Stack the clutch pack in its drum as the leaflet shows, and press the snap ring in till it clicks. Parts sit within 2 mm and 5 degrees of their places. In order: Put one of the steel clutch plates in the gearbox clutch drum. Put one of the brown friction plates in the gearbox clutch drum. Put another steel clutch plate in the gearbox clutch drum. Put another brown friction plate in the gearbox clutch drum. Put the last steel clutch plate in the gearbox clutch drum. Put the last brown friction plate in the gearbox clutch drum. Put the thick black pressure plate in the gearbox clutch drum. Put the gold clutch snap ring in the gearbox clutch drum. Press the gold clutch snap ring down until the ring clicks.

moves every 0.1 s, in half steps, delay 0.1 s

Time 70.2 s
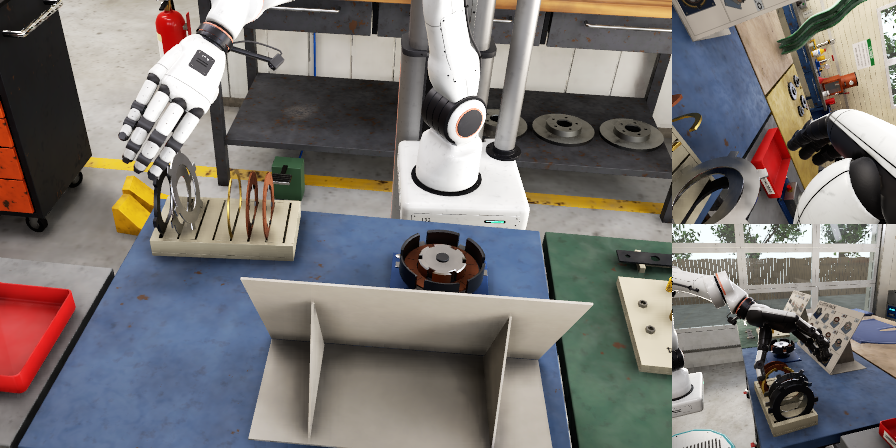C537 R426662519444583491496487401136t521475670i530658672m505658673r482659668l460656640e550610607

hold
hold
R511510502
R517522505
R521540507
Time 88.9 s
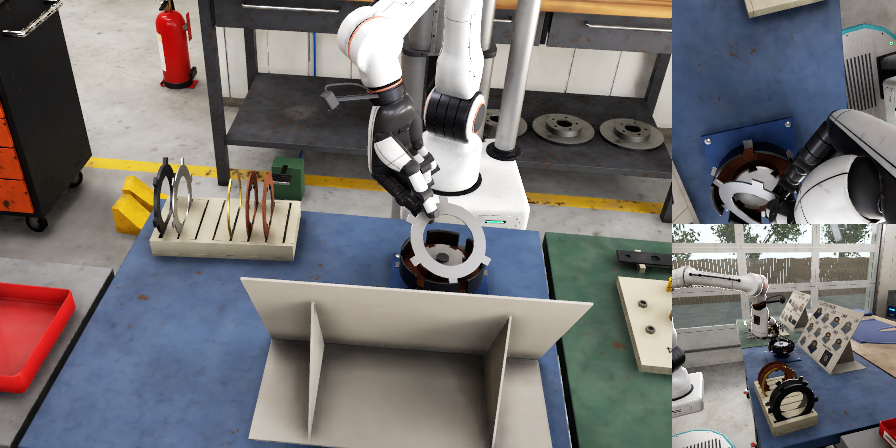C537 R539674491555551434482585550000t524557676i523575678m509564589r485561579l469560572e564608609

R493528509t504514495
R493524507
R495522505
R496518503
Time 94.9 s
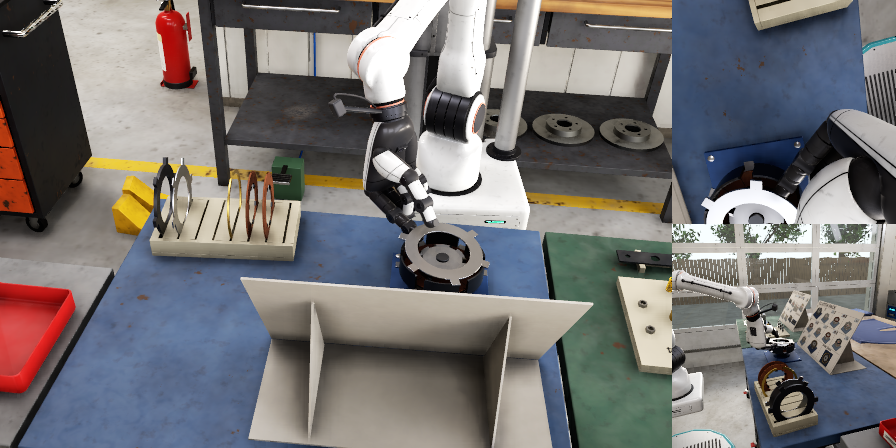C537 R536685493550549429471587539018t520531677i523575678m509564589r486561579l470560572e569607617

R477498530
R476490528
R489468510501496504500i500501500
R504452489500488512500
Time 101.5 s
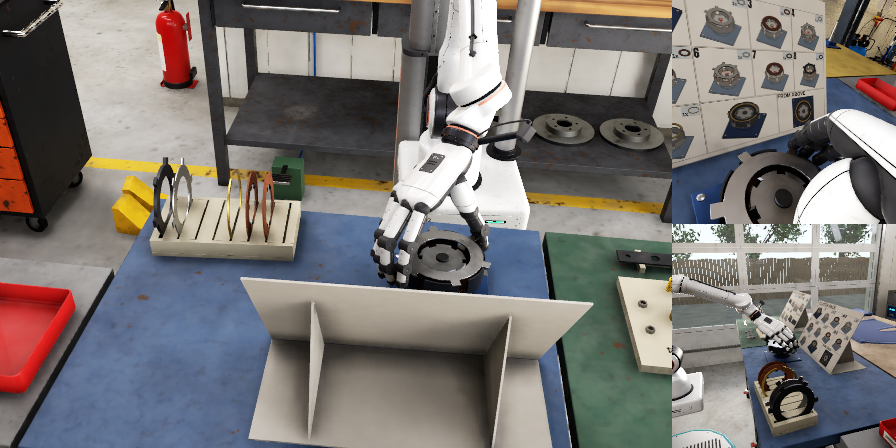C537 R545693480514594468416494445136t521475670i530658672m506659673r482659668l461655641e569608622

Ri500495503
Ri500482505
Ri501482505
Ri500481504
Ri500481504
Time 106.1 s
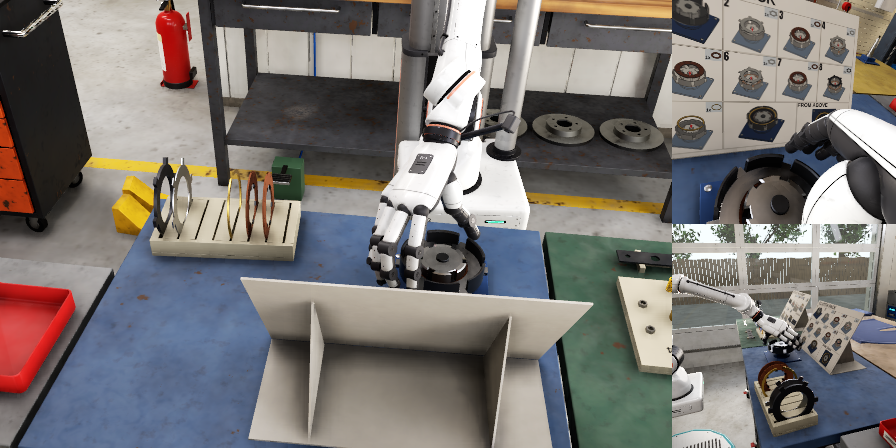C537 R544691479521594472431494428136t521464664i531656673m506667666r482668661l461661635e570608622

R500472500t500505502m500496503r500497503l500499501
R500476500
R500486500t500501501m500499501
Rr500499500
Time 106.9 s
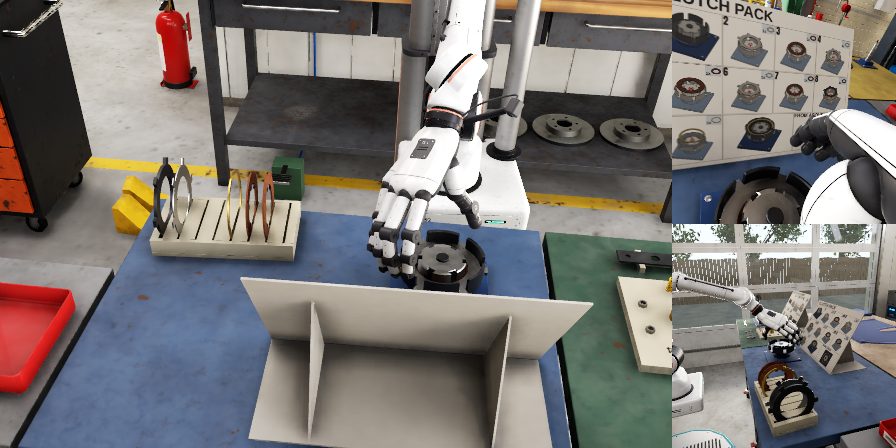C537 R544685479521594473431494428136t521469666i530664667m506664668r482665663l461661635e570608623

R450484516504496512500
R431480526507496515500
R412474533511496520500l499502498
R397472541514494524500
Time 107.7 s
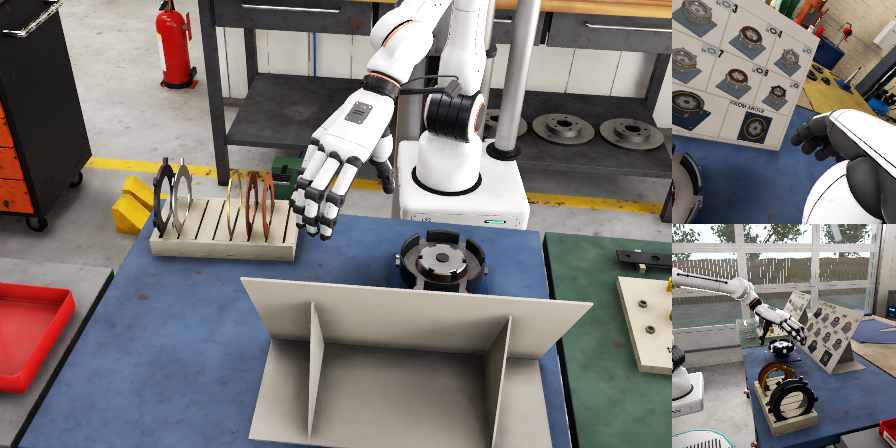C537 R510676493497599487440488421136t521468665i530665666m506665667r482666662l461659638e572608623

R404478556526480534500
R406480556528474536500
R417484550531468538500
R426486541531462541500
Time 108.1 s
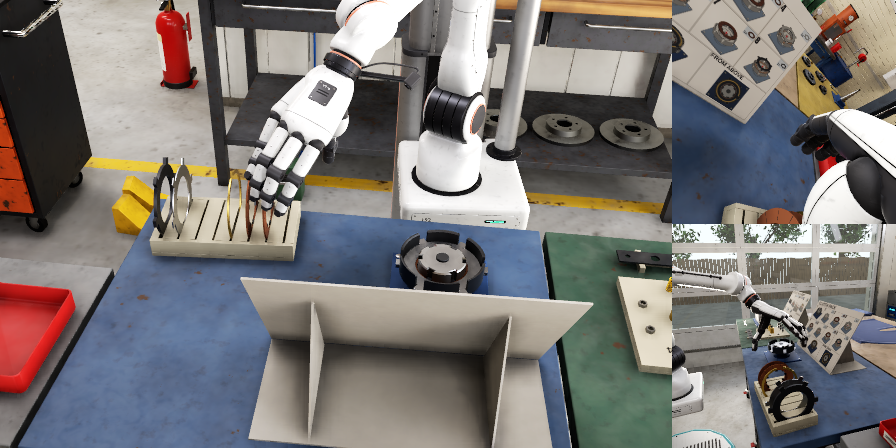C537 R485671508471596504461492408136t521468665i530665666m506665667r482666662l461659638e572608621

R439492526531462538500
R454498518528466532500
R471500509518476523500
R483500505511486516500
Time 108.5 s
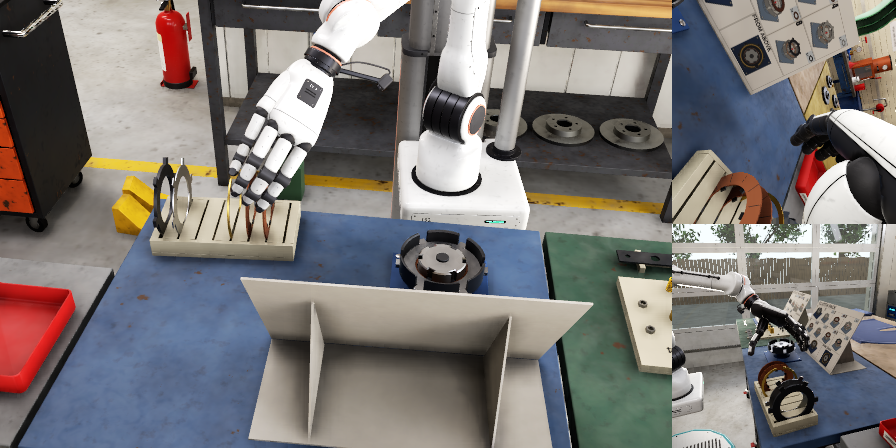C537 R471669513445583511488505401136t521468665i530665666m506665667r482666662l461659638e571608619

R492500503505494507500
R498500500502498502500
hold
hold
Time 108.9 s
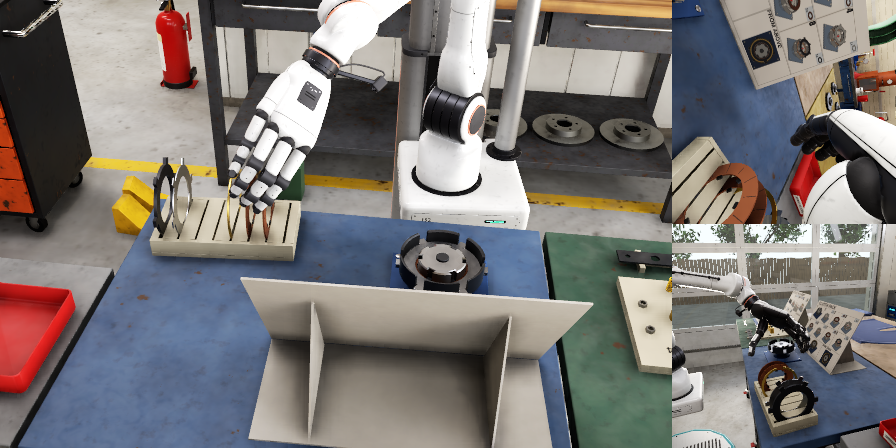C537 R469669513441580512492509401136t521468665i530665666m506665667r482666662l461659638e571608619

R501514506t500502502i500498502m500498502r500498502l499488508
R500532512498500498500t500508506i500493506m500492506r500492506l499483511
R501556516497500496500t500512508i500488508m500488508r500488508l500484510
R501572518497500496500i500486508m500487508r500487508l500492504
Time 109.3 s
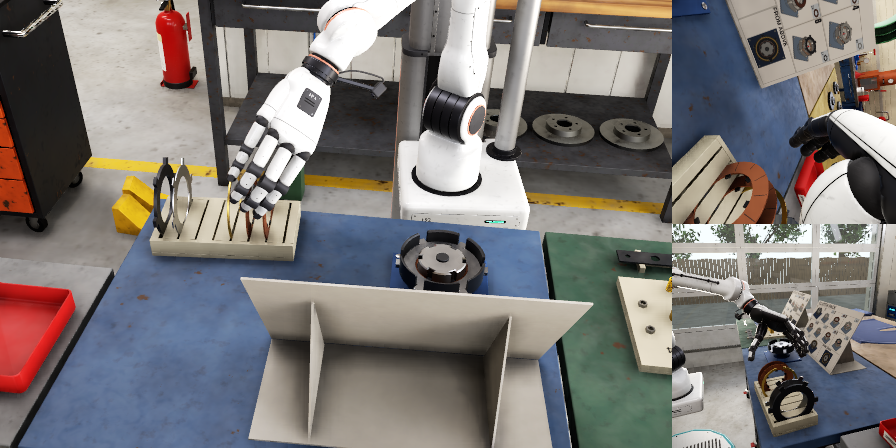C537 R469674515441580511492508401136t521473669i530661670m506660672r482661666l461641649e571608619

R503578518t500507504i500486506m500488505r500488505l500495502
R502568514t500509504i500488504m500488503r500488502l500498501
R504548510t500513503i500491501m500488500r500489500l500501500
R503530506t500512502i500491500m500488500r500488500l499500500
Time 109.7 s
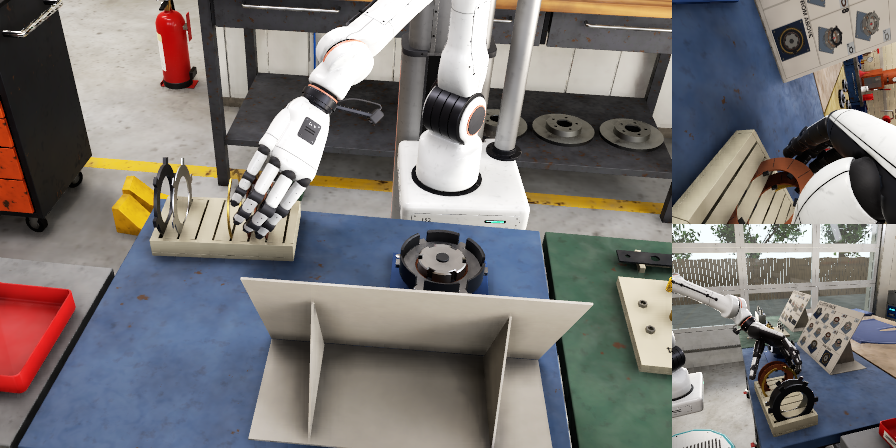C537 R469690518442581510492507401136t521485675i530643678m506644678r482644673l461636651e571608619

R503512504t500509501i500495500m500491500r500495500l500498501
R502504502i500494500r500495500
Ri500497501m500501500r500496500l499500500
Rt501510502i500493501m500501500r500496500l500499500
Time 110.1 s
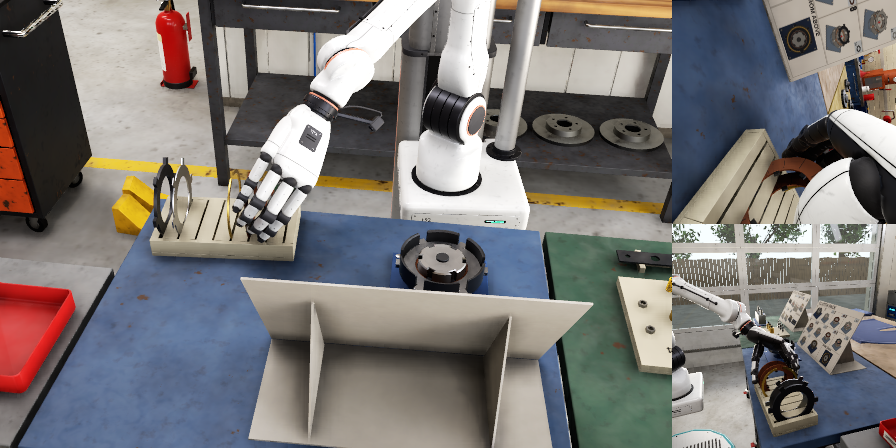C537 R470692519442581510492507401120t521494677i530637678m506634678r482635672l461634652e571608619

Rt501518503i500490502m500498500
Rm500496500
Rt502517502i500488502m500496500r500498500
Rt502515502
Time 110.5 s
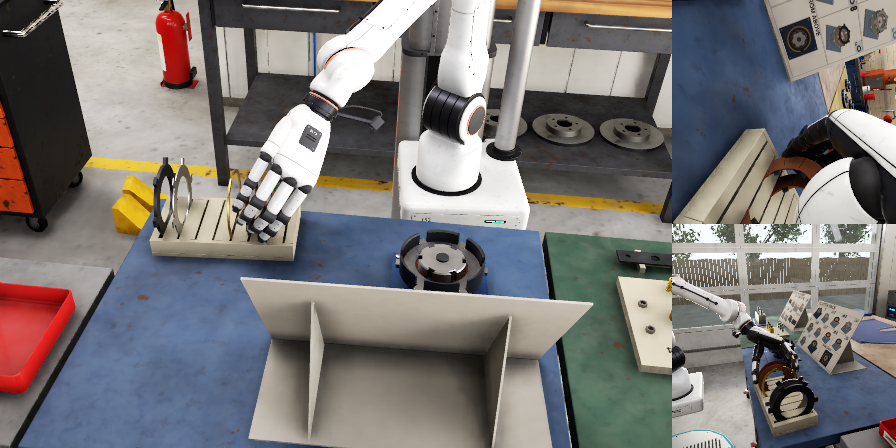C537 R470692519442581511492507401116t520498678i530638678m506632678r482632673l461633652e571608619

Rt502515501i499486502
Rt502514501
Rm500508500r500507500l501503499
Rr500508499l500507497
Rm500508500r500508499l498506497
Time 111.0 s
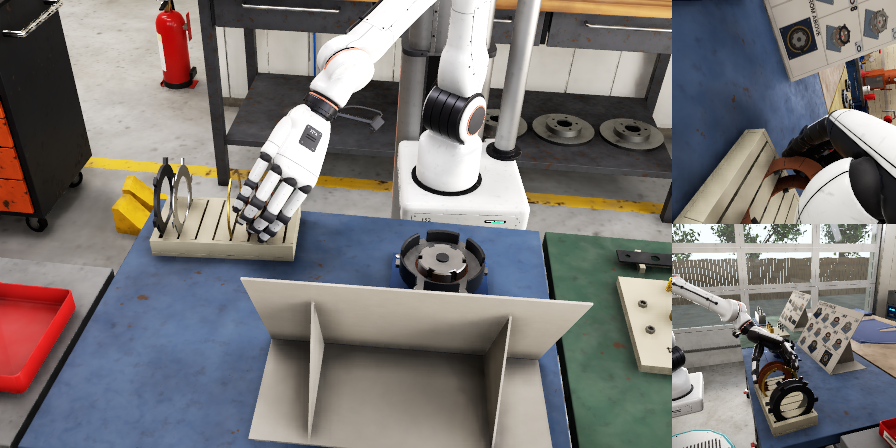C537 R470692519442581511492507401116t521498677i530638678m506633678r482632673l461634652e571608619

Rm500508500r499508499l498504498
Rm500508499r499508499l498506497
Rm500508499r499508498l498506497
Rm500508499r500508498l498506497
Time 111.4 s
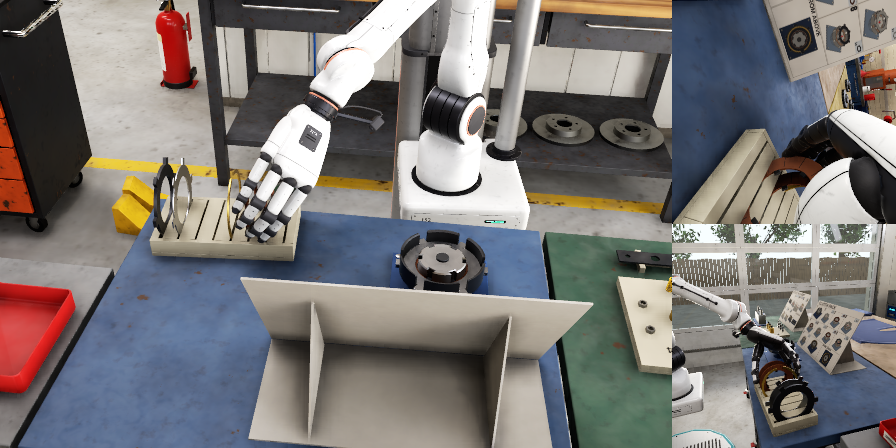C537 R470692519442581510492507401122t521498677i530638678m506645678r482644671l459641649e571608619

Rt501514502m500508499r500508498l498506497
hold
hold
hold
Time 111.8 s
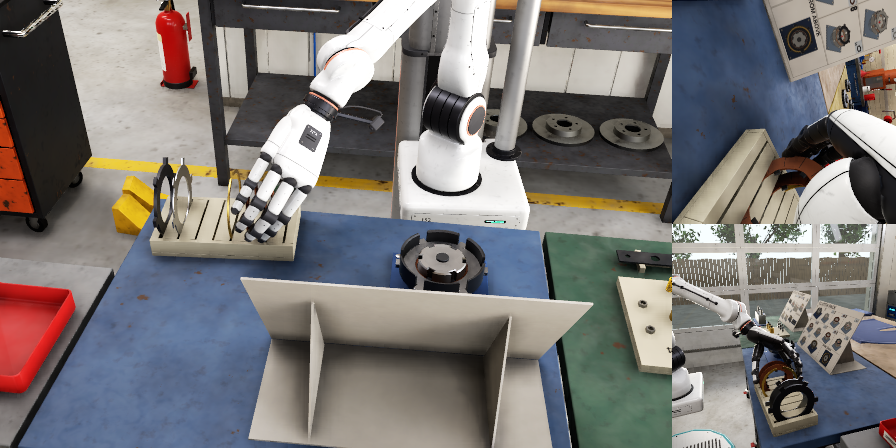C537 R470692519442581510492507401127t520498677i530638678m506654677r481654669l456650644e571608619

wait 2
R502496500
R502484500
R502468500
R500440500
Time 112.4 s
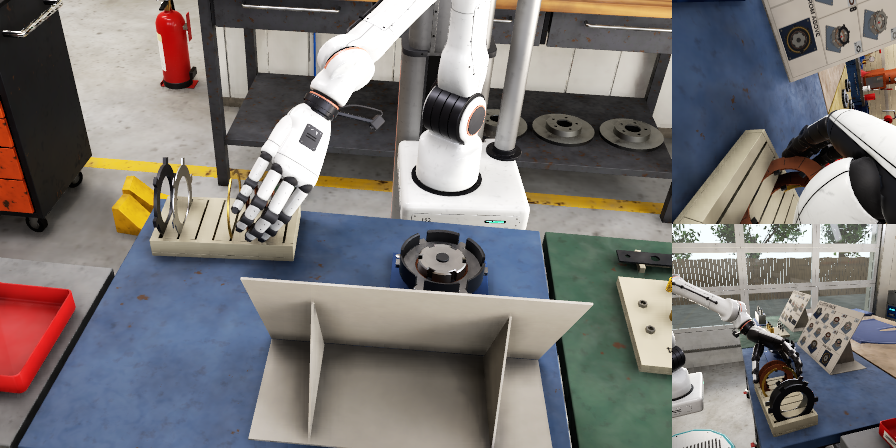C537 R470692519443581511492507401128t521498677i530638678m506655676r481654669l456650644e571608619

R504414499500500498500
R517400491499500496500
R533400478498500490500
R555420463498502476500
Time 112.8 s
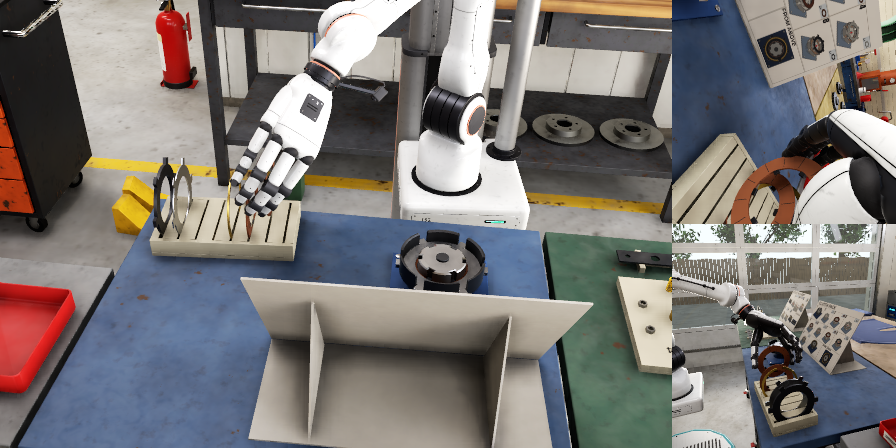C537 R472675518443582510493507401128t521498678i530639678m506655676r481654669l456650644e573608622

R571452450497502460500
R574476447495502448500
R569490450494504440500
R565498453491504435500
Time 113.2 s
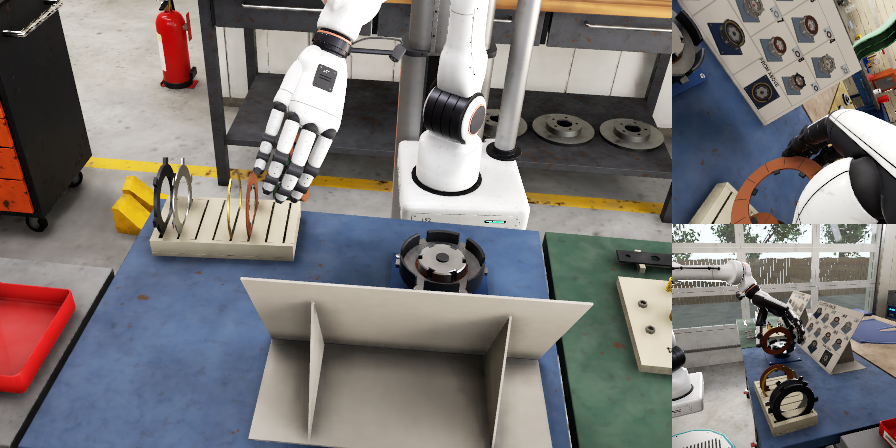C537 R487663508467594509494507400128t521498678i530639678m506655676r481654669l456650644e569607617

R562504455491502433500
R560506460493502432500
R560512460493504432500
R564518459493504432500
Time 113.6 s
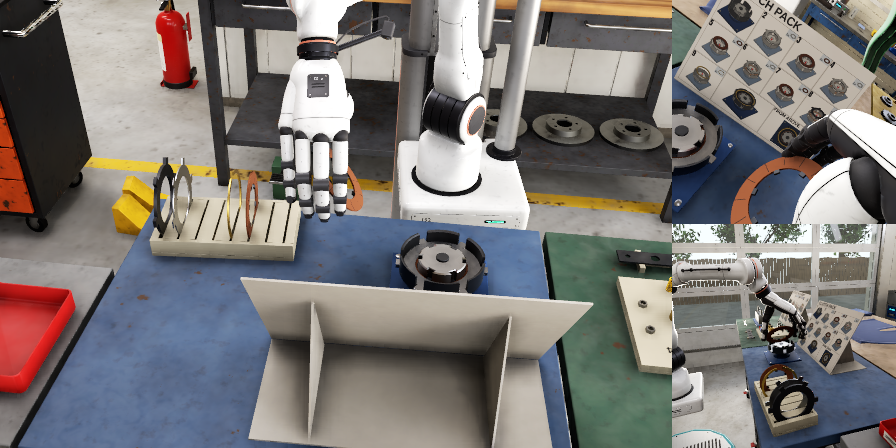C537 R502664499508600504495505400128t521498678i530639678m506655676r481654669l456650644e559609606

R566522461493504432500
R570526460493504434500
R574532459492504440500
R586540457494504450500
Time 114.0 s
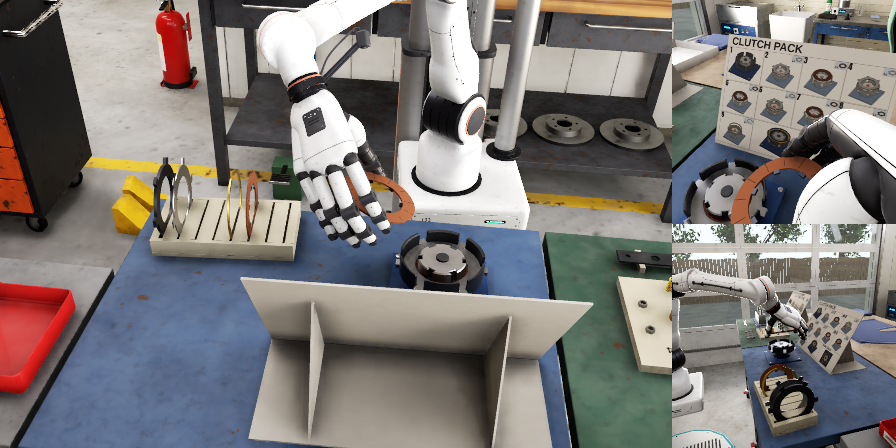C537 R520667489559581499495503400128t521498677i530639678m506655676r481654669l456650644e551611598

R591546463496504462500
R585554474498504476500
R567556489
R539546502
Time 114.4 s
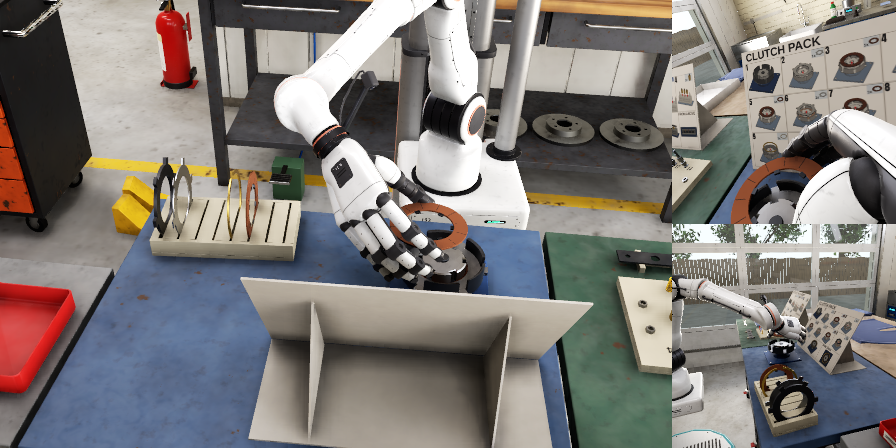C537 R540676481579561497494502400128t521498677i530639678m506655676r481654669l456650644e550613594

R517534507
R503516508
hold
hold
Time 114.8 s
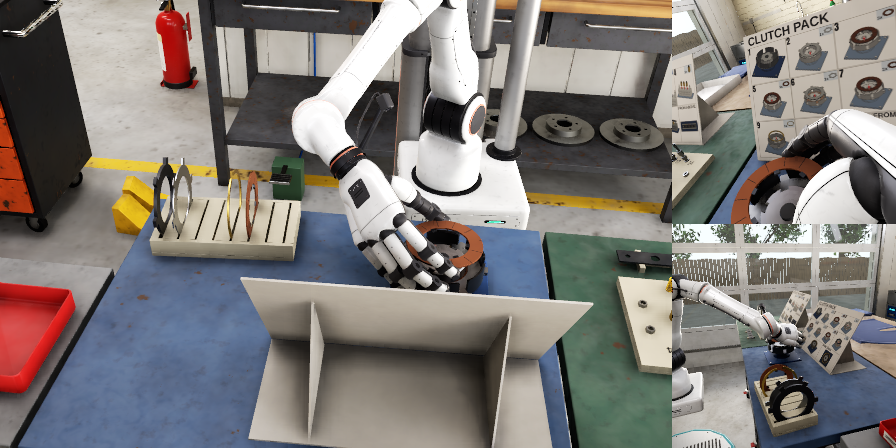C537 R545684481580560496493502400128t521498677i530639678m506655676r481654669l456650644e551612594

R500500502
hold
hold
R500500502500498500500
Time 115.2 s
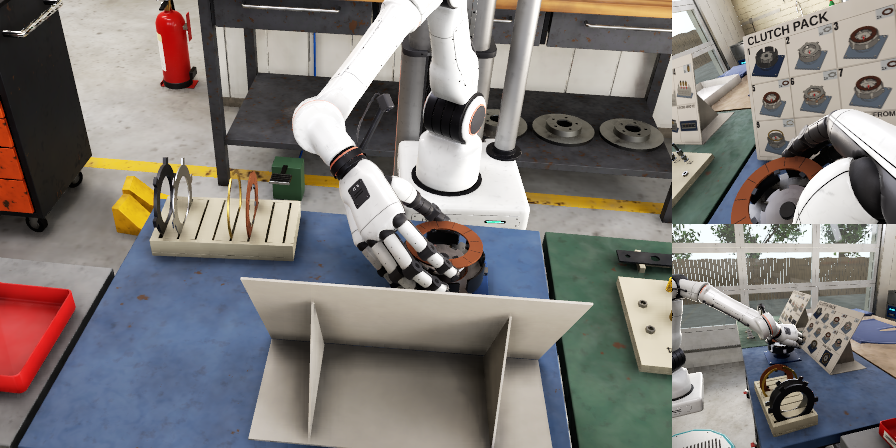C537 R545684481580560496493502400128t521498677i530639678m506655676r481654669l456650644e551612594

R500504502
R500506500500498498500
R502506500
hold
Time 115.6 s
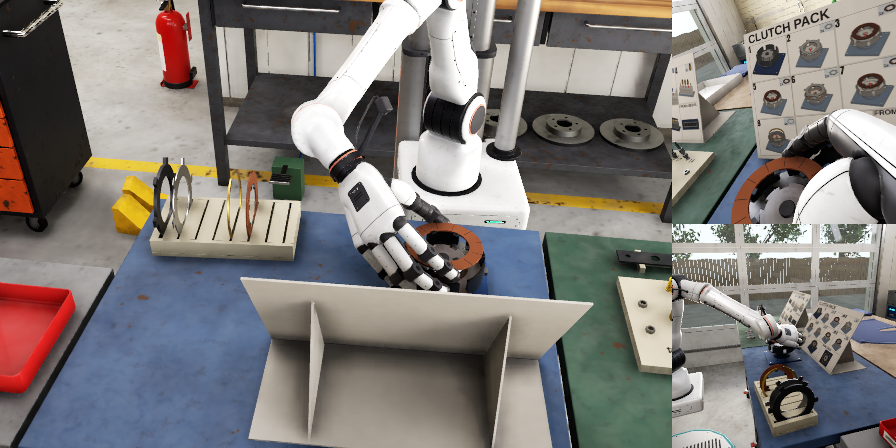C537 R545685481580560497495502400128t521498677i530639678m506655676r481654669l456650644e551613593

hold
hold
R498498502t501507501i500493501m500504499r500501500l500501499
R499498504t499500500i500499500m500501500r500501500l501500500
R499496504t500499500i500501500r500501499l500501499
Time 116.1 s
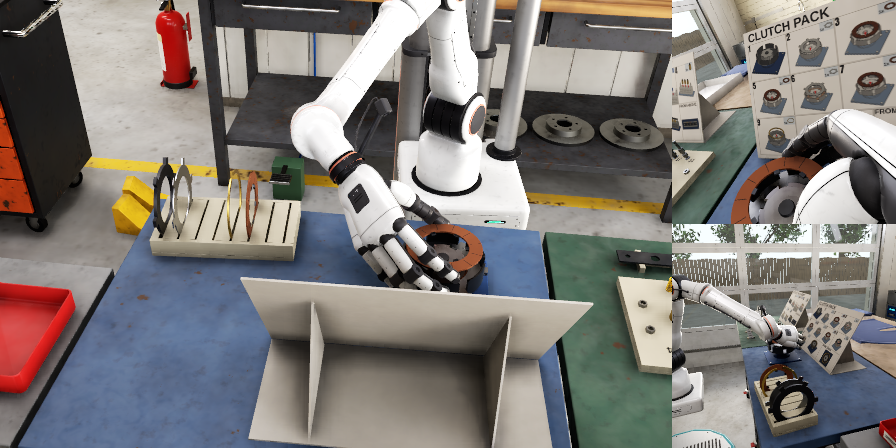C537 R545686481580559497495502400130t521497677i530639678m506657676r481655669l456650644e550613593

R500494502502500500500t500499500i500501500m500500499r500501499l500502499
R500490500t501499500i500502500m500502498r500503498l500502498
R500488502t501496500i500504501m500503498r500504497l500505496
R500484502t501489498i500510499m500504497r501508495l501506496
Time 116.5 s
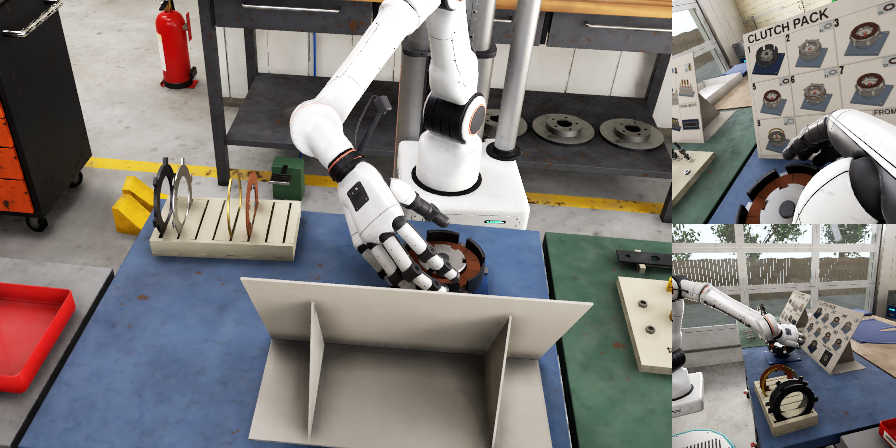C537 R545684481580559497495503400134t520495677i530642678m506658675r481657667l457650644e551613593

R502480502t501490497m500501498r501506497l501506496
R502474502t500493498m500498500r501503499l501503498
R500474502t500496499m500496502r500499502l502497502
R500482502m500495503r500497503l502495503
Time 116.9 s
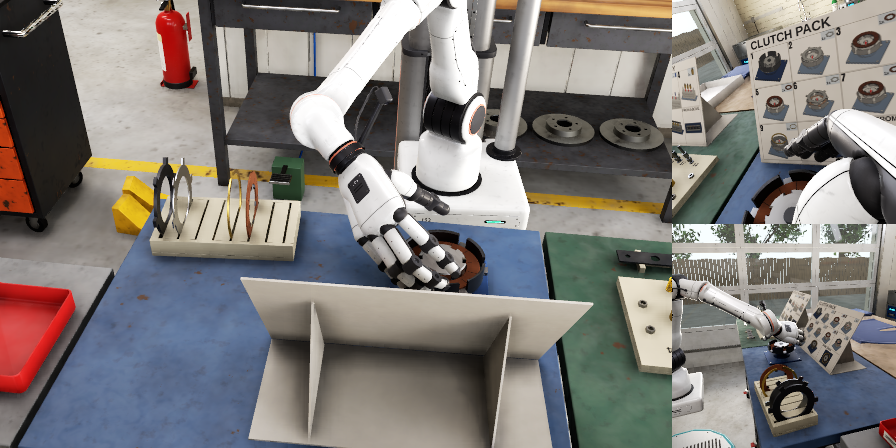C537 R545680481580559497495503400136t521484675i530648677m506658673r482664664l459654641e551612594

Rm500495503r500496503l501496503
Rm500495502r500496503
Rr500496502
R500496502r500496502
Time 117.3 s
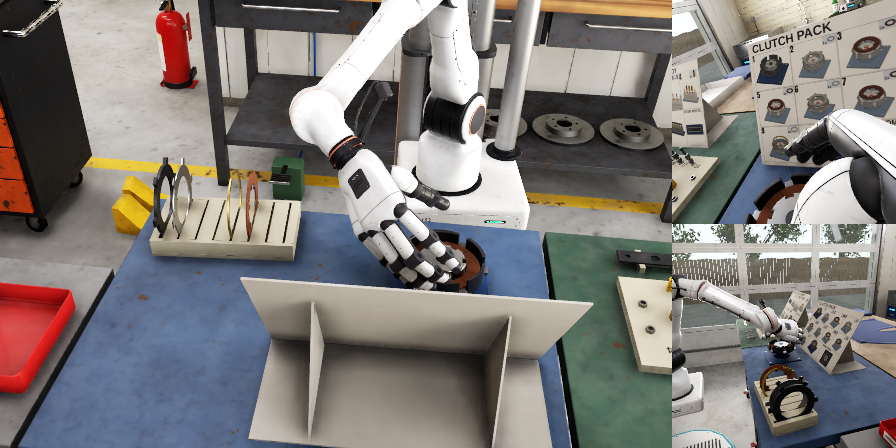C537 R545679481580559497495503400136t521482675i530648677m506652677r482659668l460648645e552612594

R500486502r500496503
R500470502r500496503
R500448502r500496502
R500434502
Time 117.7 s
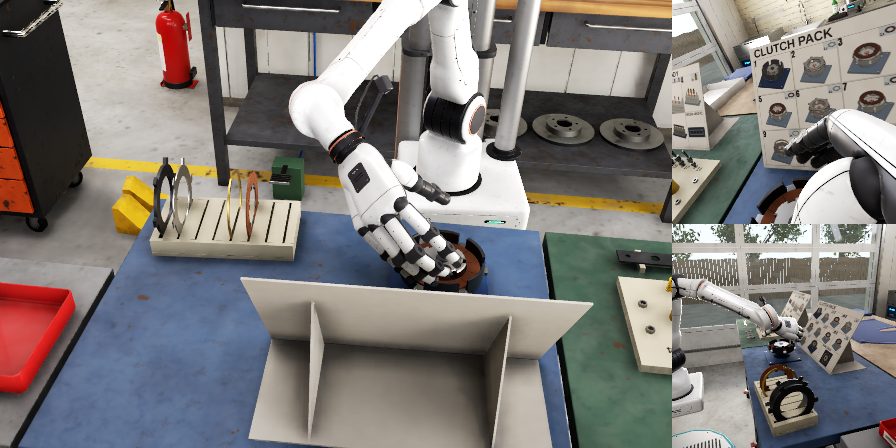C537 R545674481580559497495503400136t521482675i530648677m506651677r482654671l460647646e552612595

R500442502
R500462500
R500482500
hold
